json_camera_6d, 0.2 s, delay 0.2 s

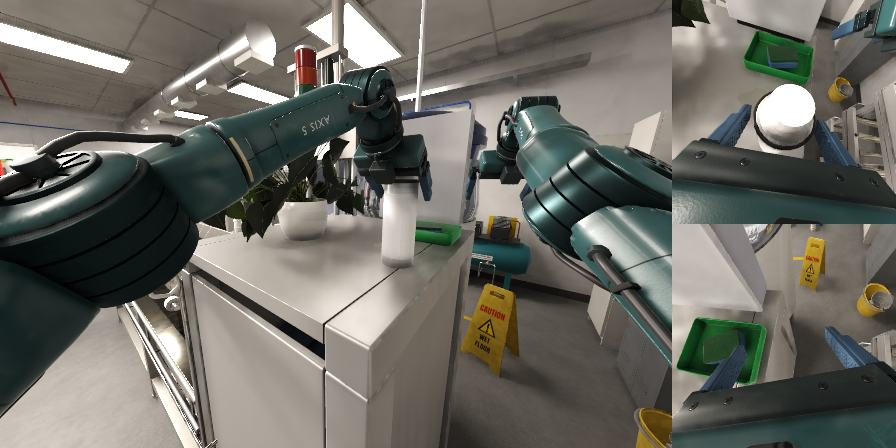R 406 -75 571, 24 59 77, 94 6 -33, 110. L 133 -64 452, 45 52 73, 80 12 -58, 88. Camera 181, 0 -98 -20
{"right": {"position": [0.406, -0.075, 0.571], "rotation": [0.244, -0.803, 0.544, 0.941, 0.059, -0.334], "gripper": 0.110}, "left": {"position": [0.133, -0.064, 0.452], "rotation": [0.393, -0.844, 0.364, 0.802, 0.121, -0.585], "gripper": 0.088}}

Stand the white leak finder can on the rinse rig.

{"right": {"position": [0.406, -0.075, 0.570], "rotation": [0.243, -0.803, 0.544, 0.941, 0.059, -0.334], "gripper": 0.110}, "left": {"position": [0.114, -0.103, 0.419], "rotation": [0.392, -0.845, 0.364, 0.802, 0.121, -0.584], "gripper": 0.110}}
